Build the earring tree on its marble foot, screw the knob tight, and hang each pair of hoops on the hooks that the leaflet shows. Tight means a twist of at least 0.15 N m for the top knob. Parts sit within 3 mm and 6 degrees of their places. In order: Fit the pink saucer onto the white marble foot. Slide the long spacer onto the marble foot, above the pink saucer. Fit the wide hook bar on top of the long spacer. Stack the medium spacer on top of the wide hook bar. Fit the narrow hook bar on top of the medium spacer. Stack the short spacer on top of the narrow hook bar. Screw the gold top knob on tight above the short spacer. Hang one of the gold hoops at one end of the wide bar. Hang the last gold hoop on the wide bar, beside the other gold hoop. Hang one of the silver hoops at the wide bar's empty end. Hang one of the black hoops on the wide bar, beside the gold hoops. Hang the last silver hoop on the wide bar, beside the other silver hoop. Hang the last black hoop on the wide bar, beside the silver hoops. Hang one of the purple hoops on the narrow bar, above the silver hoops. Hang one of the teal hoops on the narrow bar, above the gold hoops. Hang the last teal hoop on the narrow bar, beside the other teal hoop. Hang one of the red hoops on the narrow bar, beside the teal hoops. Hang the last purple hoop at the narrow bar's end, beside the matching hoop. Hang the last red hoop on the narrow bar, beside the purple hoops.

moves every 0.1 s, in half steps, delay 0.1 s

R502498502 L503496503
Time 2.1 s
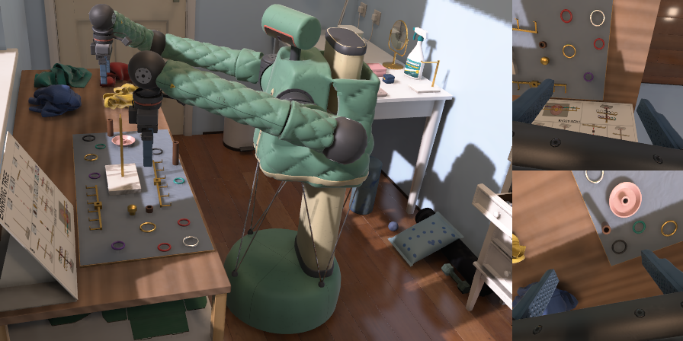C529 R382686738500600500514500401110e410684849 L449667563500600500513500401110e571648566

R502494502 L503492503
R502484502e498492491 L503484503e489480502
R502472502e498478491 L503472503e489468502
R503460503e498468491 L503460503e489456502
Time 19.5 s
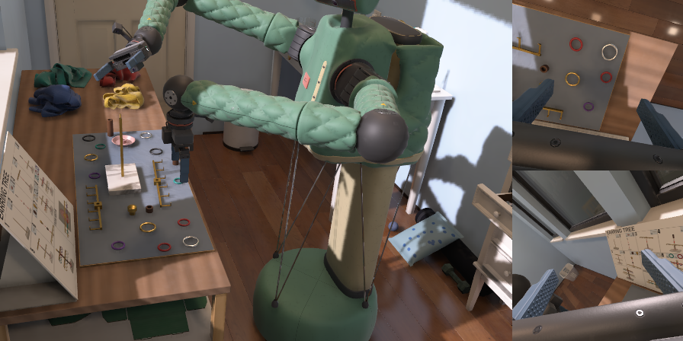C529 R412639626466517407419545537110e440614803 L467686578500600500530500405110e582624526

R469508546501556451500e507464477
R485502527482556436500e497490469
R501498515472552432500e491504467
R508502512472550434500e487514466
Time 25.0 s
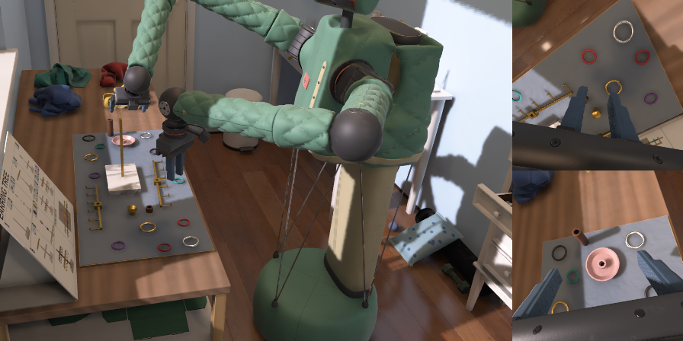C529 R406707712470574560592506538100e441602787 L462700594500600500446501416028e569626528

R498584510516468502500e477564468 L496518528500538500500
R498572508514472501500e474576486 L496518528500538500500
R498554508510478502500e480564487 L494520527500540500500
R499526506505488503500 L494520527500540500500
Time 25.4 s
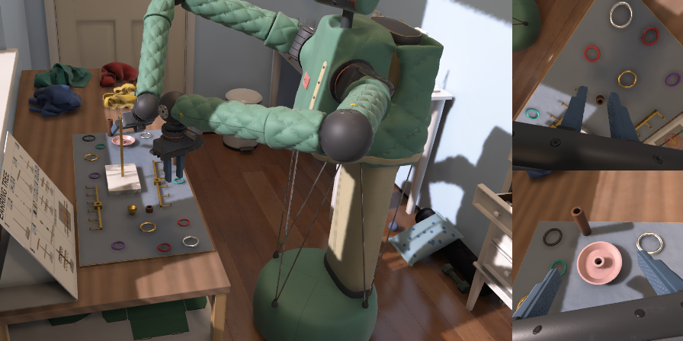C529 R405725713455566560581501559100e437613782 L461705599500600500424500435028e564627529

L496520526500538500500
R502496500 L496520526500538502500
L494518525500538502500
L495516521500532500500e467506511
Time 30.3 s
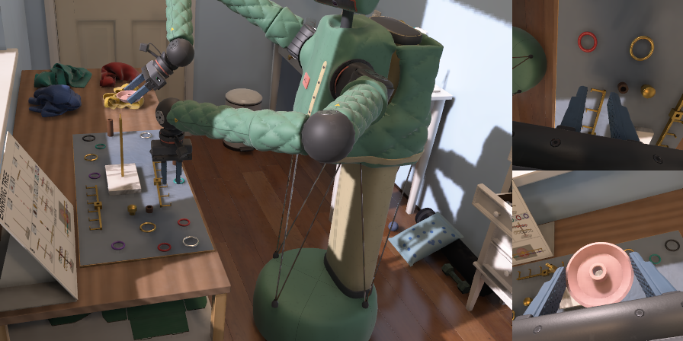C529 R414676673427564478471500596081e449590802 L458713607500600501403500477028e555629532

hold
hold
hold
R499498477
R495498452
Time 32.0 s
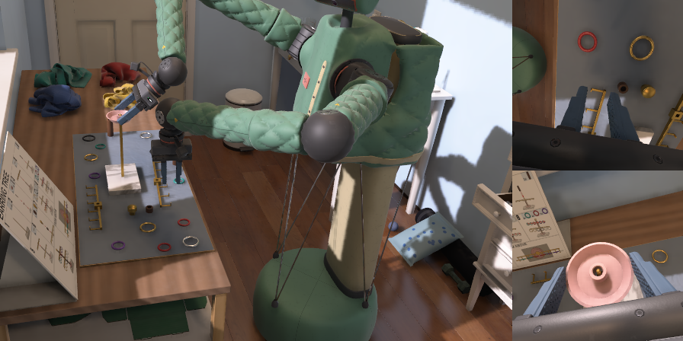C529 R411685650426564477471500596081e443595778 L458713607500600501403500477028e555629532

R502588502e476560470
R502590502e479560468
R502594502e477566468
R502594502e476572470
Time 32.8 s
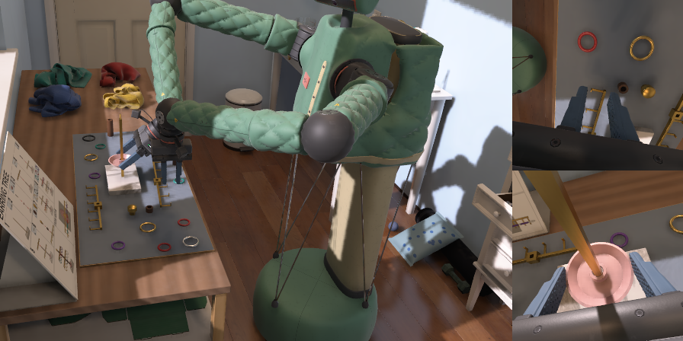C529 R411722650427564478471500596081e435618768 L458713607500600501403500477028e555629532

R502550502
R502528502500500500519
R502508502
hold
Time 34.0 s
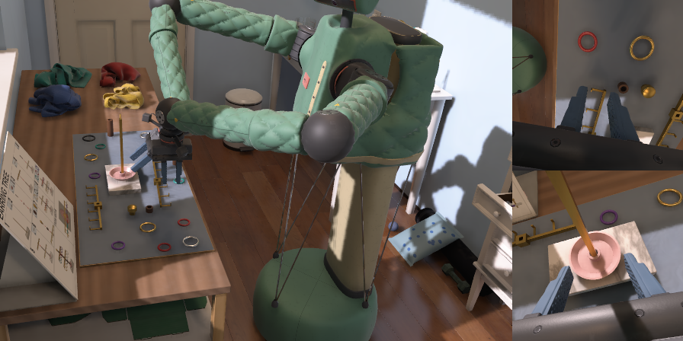C529 R422725655429569486479499598060e435621767 L458713607500600501403500477028e555629532

R564446541510534484500e509468486
R565448548511536488500e507474485
R565452556509538496500e506482485
R568462561505538503500e506484481
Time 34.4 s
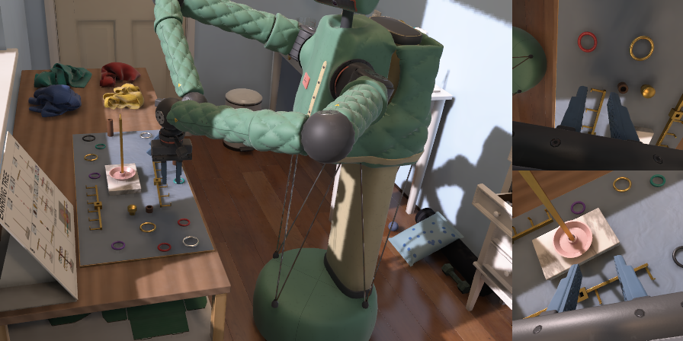C529 R435715664436576507503493600044e437612766 L458713607500600501403500477028e555629532

R566478562504538509500
R564492560501536515500
R559508555498534518500
R554520549498532518500e498522454
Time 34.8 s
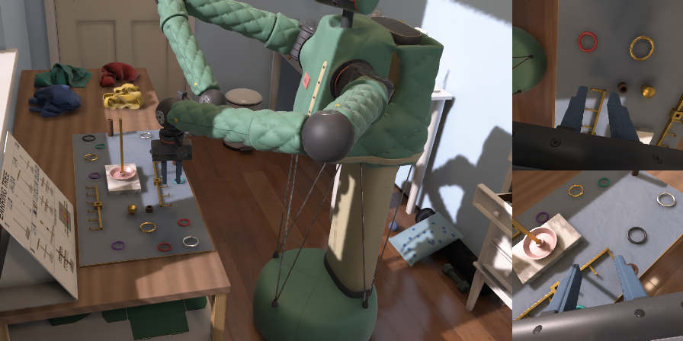C529 R449711676434571525530494595044e438609762 L458713607500600501403500477028e555629532

R542522538498528516500e504506448
R531516528497520514500e512486447
R519508517498512508500e510486465
R508502508500504502500
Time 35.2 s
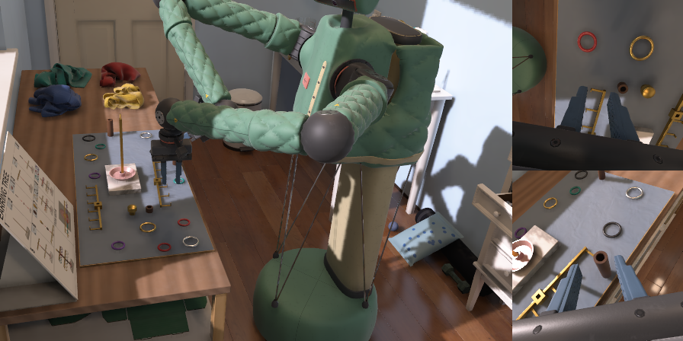C529 R456716683432564535546500589044e439609753 L458713607500600501403500477028e555629532

hold
hold
hold
R490512506
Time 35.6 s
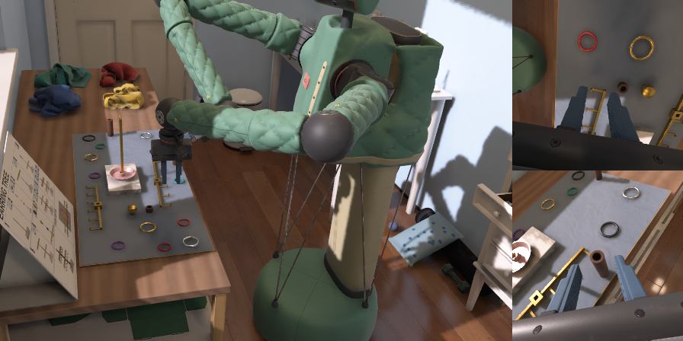C529 R457716684432564536547500588044e440608752 L458713608500600500403500477028e555629532

R481528512
R473538518
R471540520
R476534517
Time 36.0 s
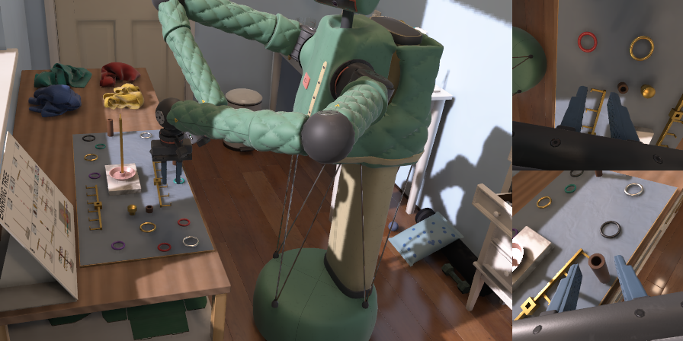C529 R452722686432564536547500588044e438611753 L458713607500600501403500477028e555629532

R485520511
R494508507
hold
hold
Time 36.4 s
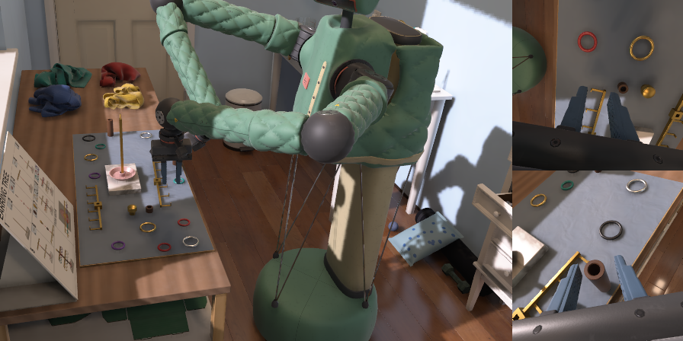C529 R449727688432564536547500588044e437615755 L458713607500600501403500477028e555629532

R502498502500500500460
R502498502500500500460
R502498502500500500460
hold
R502498500500500500477
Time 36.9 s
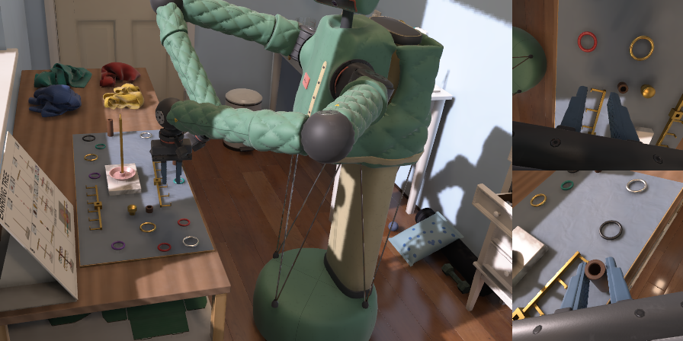C529 R449727688432564536547500588021e437615755 L458713607500600501403500477028e555629532

hold
R502484502
R500462502
R491436496500492502500
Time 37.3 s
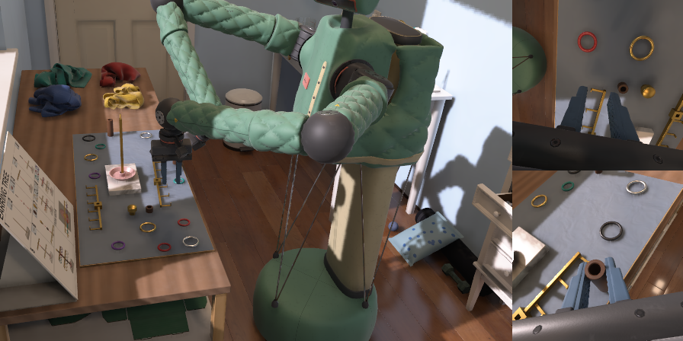C529 R449725688432564536547500588021e437614755 L458713607500600501403500477028e555629532

R474420486500480502500e518436527
R459412474500470502500
R450412468502468502500
R446416467502468502500
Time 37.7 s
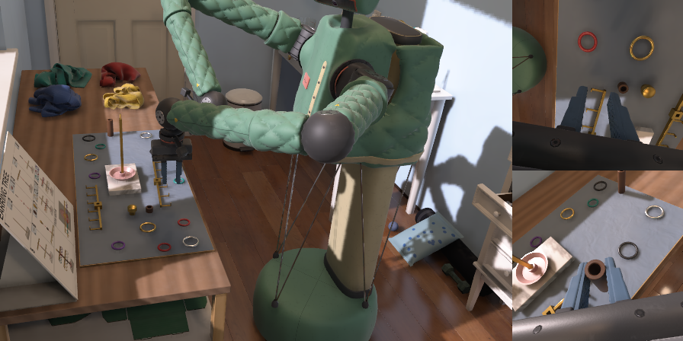C529 R442708683427563525532500595021e441601762 L458713607500600501403500477028e555629532

R444416467500468502500
R442416466500468502500
R446418469500470502500e518462545
R442416466500470500500e519466543
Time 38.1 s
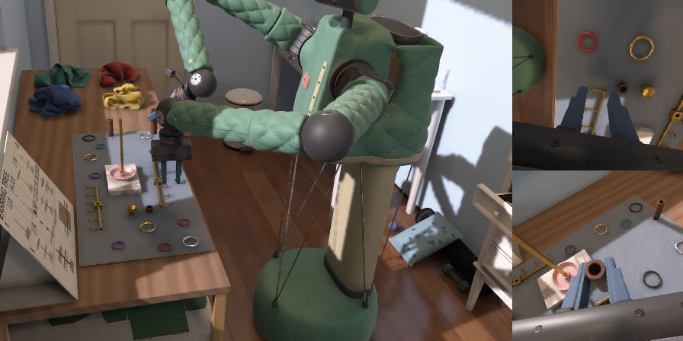C529 R430691676422562508509499600021e446590773 L458713607500600501403500477028e555629532

R442420466500472500500e514476544
R442424468500474500500e511488542
R436422467498472498500e509492539
R442432458498474498500
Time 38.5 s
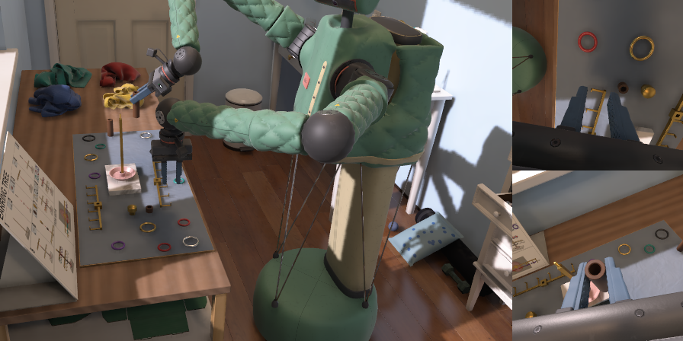C529 R417675668423563493489499599021e451582783 L458713607500600501403500477028e555629532

R446438442498474498500
R461458438498478498500
R479476440498486500500
R495492458
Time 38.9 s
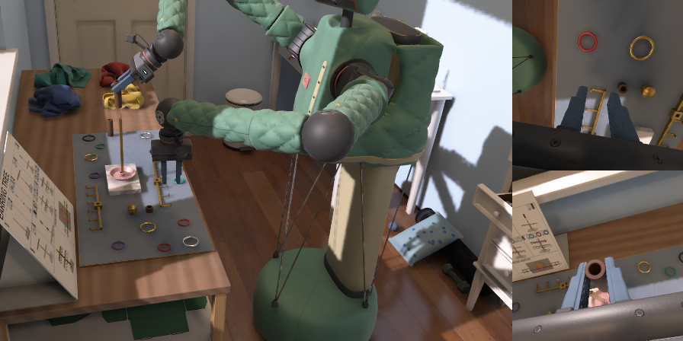C529 R406664656426564479473500596021e451581786 L458713607500600501403500477028e555629532

R502496482500498500500
R502496500
hold
hold
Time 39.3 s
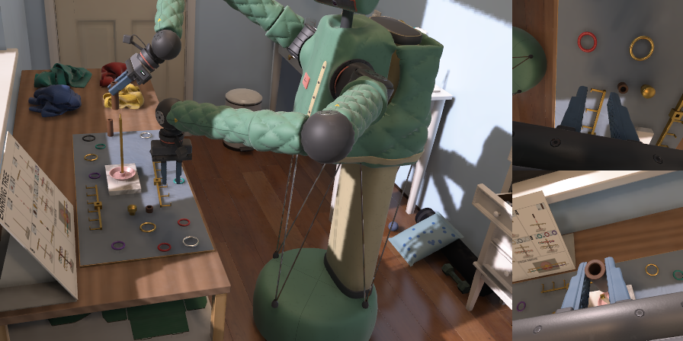C529 R406663652427564478471500596021e451581782 L458713607500600501403500477028e555629532

R517506498
R528512492e494506472 L502498500
R524518493e494508474
R511520498
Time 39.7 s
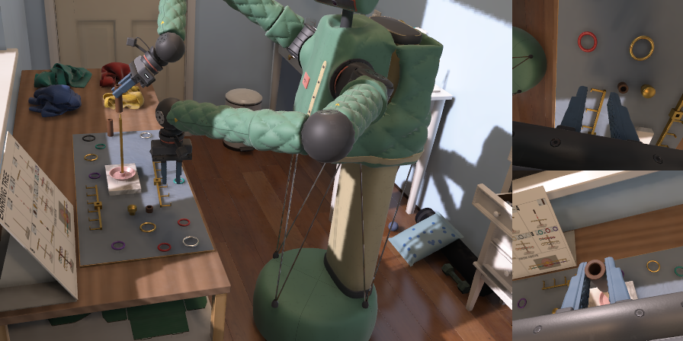C529 R409665650427564478471500596021e451581780 L458713607500600501403500477028e555629532

R501524504
R501528506
R501544504
R502562502
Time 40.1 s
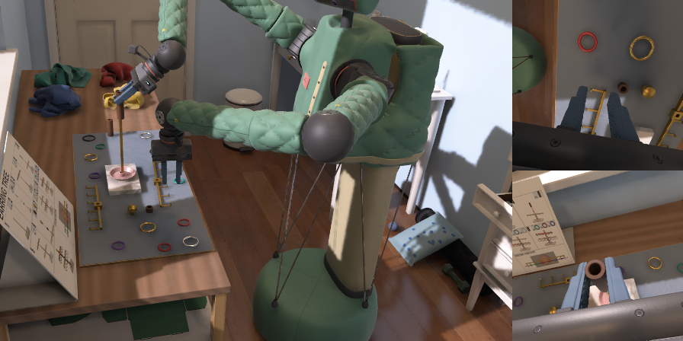C529 R410672650427564478471500596021e449583779 L458713607500600501403500477028e555629532

R502578502
R502588502e470556469
R503590503e473558467
R503590503e473562467
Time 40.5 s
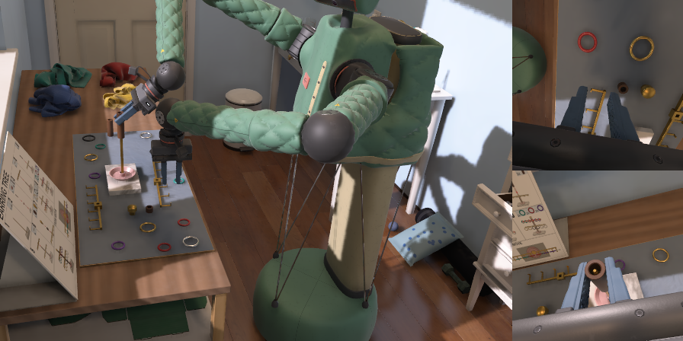C529 R410689650427564478471500596021e445592775 L458713607500600501403500477028e555629532

R502590502e472568469
R502588502e474566469
R502582502
R502568502
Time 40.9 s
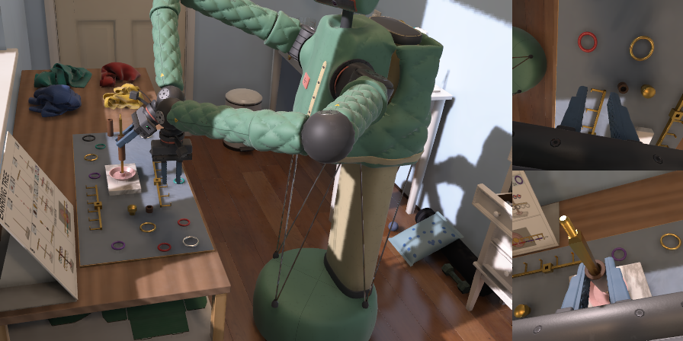C529 R410709650427564478471500596021e440604769 L458713607500600501403500477028e555629532

R502544502
R502526502500500500523
R502508502
hold
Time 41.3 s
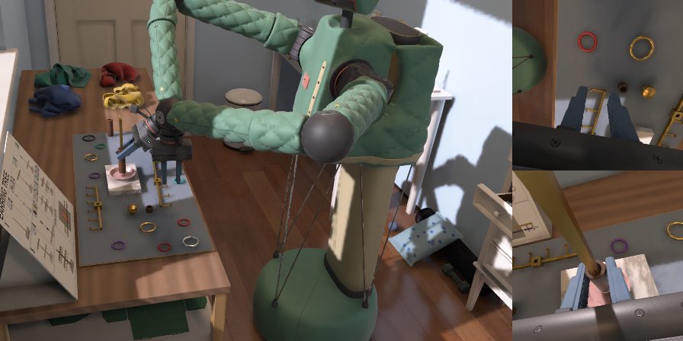C529 R410718650427564478471499596033e437611767 L458713607500600501403500477028e555629532

hold
R505496503 L499500506
R519484508 L491508522
R533468516 L481520545
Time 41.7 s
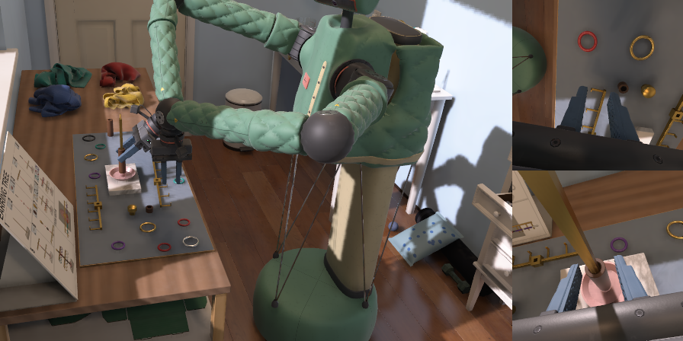C529 R411718651427564478471499596044e437611767 L457714608500600501403500477028e555629532

R541458534502500492500 L472532569e418510535
R539460554504502484500 L465542582e403508546
R521470579505502477500 L461544590498502502500
R500484597508502473500e512480589 L462544586
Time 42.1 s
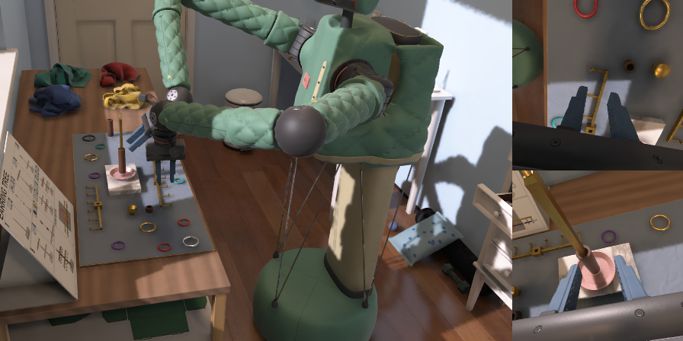C529 R418711659432570480472500596044e439605774 L451721622500600500403500477028e541630538

R484494605509502471500e515484596 L469534573
R476498603509502471500e515500598 L478524550
R468502602509502471500e507540610 L490512526
R463504600509502471500e506552606
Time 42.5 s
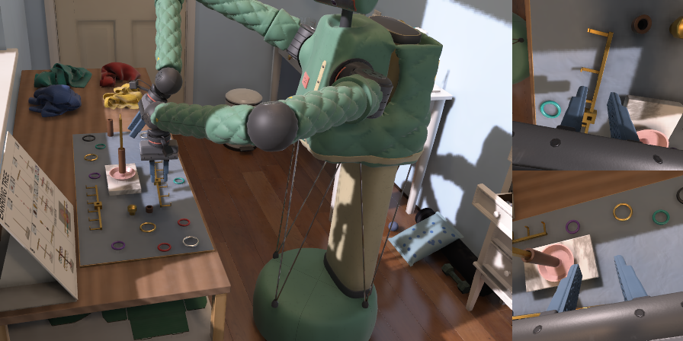C529 R414710680447584485473500596044e443601795 L445729635500600499403500477028e526633546

R461508600509502471500e511536587
R458506593509500471500e513528571
R454508594509500471500e509558578
R452510592508500473500e507564567
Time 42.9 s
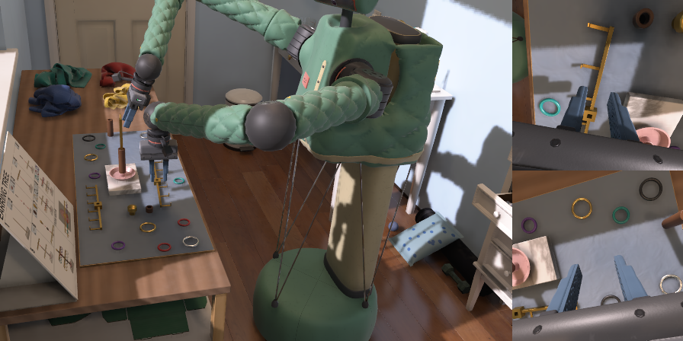C529 R405712701466594491473500596044e446608818 L444729636500600499403500477028e525633547

R447514595508500473500e507550551
R447514586506498475500e505534532
R448516583506498475500e500532518
R449518579508498475500e494534507
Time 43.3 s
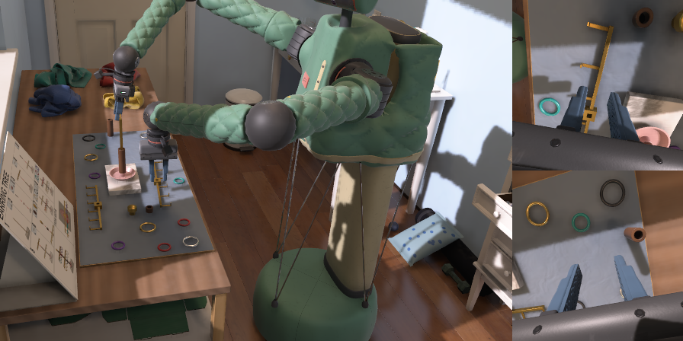C529 R394716720486599495472500596044e449617832 L444729636500600499403500477028e525633547

R457514562507498479500e491530496
R467512546506498485500e488526489
R482504525e489514485
Re489506483
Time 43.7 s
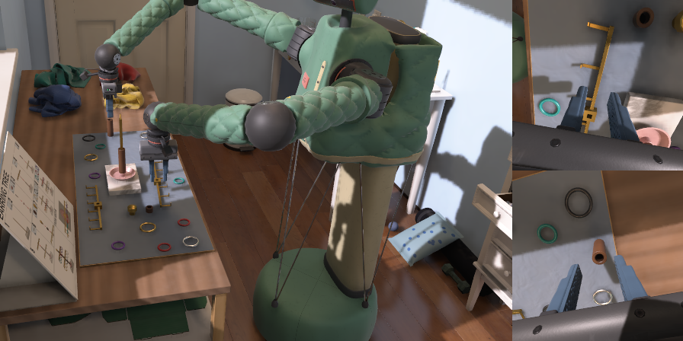C529 R385719733500600499471501596044e450622835 L444729636500600499403500477028e525633547

hold
hold
hold
hold
R502498498 L502498498
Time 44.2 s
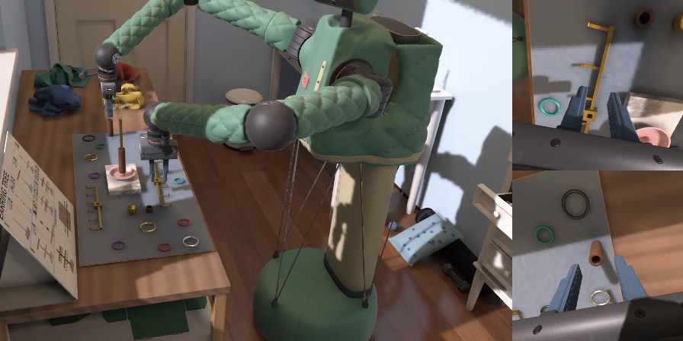C529 R385719733500600500471500596044e450622835 L444729636500600499403500477028e525633547

R503496495 L501498496
hold
L502498498
hold
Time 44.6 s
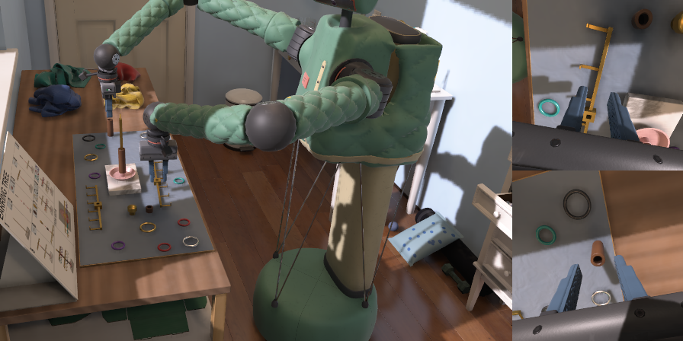C529 R385719732499600500471500596044e449622834 L444729636500600499403500477028e525633547

hold
L504524499500498500500
L505548497
L505554497502498500500
L502540498e486526507
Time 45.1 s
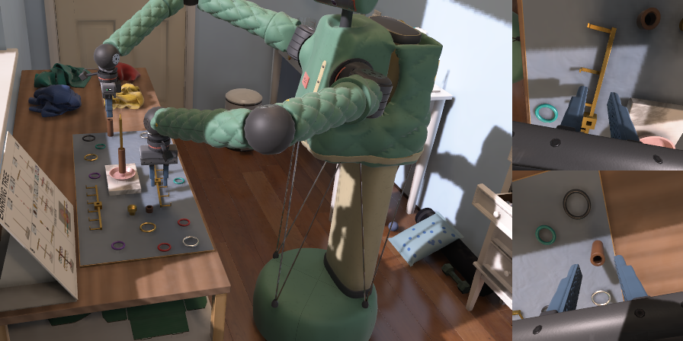C529 R385719733499600500471500596044e449622834 L445735636500600499403500477028e524636547

L502524498
R502496500
hold
L502496500500500500472
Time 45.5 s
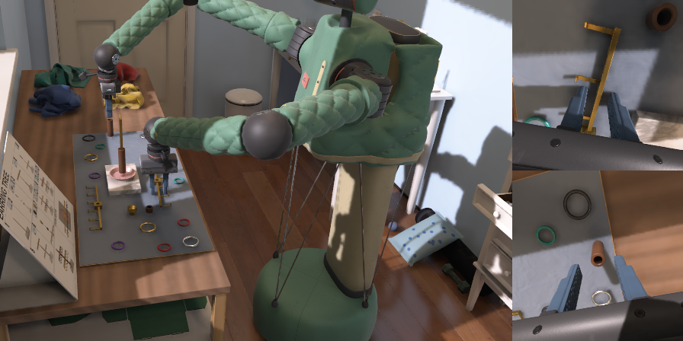C529 R384719732499600500471500596044e449622834 L445741635500600500403500476028e523639547

hold
hold
hold
L502494498
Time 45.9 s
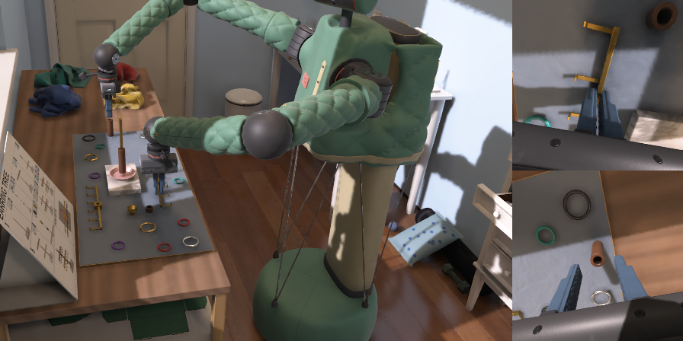C529 R384719732500600500471500596044e449622834 L444740636500600500403500476005e523639547

L502474498
L502450500
L499424504e502470502
L496408507500498500500e498460508
